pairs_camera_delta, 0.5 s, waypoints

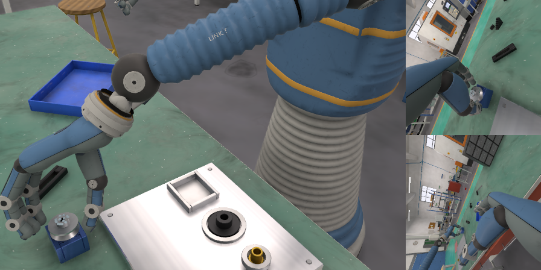R -200 -503 1307, 22 55 -81, -88 47 8, 154, tips 26 -17 196, 37 167 198, 7 168 200, -22 168 194. L -268 159 745, -5 97 26, 100 5 2, 72, tips 27 -26 198, 37 -123 200, 7 -124 200, -22 -125 194. Camera 628, 1 -81 -59

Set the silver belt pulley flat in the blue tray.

R: position x=+0 y=+0 z=+0 rotation rx=+0.0 ry=-0.1 rz=+0.1 thumb thumb_x=+0 thumb_y=+0 thumb_z=+0 | L: position x=+0 y=+0 z=+0 rotation rx=+0.0 ry=+0.0 rz=-0.1 grip=-19 thumb thumb_x=+0 thumb_y=-9 thumb_z=+0 index index_x=+0 index_y=+11 index_z=+0 middle middle_x=+0 middle_y=+11 middle_z=+0 ring ring_x=+0 ring_y=+10 ring_z=+0
